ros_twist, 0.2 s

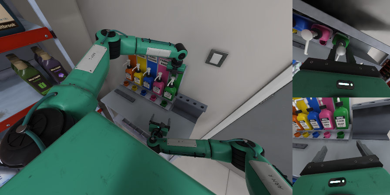R 463 145 108, 92 25 -29, 26 -96 0, 100. L 723 201 256, 15 3 -99, 20 -98 0, 30. Base. Camera 120 44 732, 54 35 -76, 55 -84 0

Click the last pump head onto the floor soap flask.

right_twist: {linear: {x: 0.000, y: 0.000, z: 0.000}, angular: {x: 0.00, y: 0.00, z: 0.00}}
right_gripper: {position: 0.100}
left_twist: {linear: {x: 0.001, y: 0.001, z: -0.002}, angular: {x: 0.00, y: 0.00, z: 0.00}}
left_gripper: {position: 0.021}
cmd_vel: {linear: {x: 0.000, y: 0.000}, angular: {z: 0.00}}
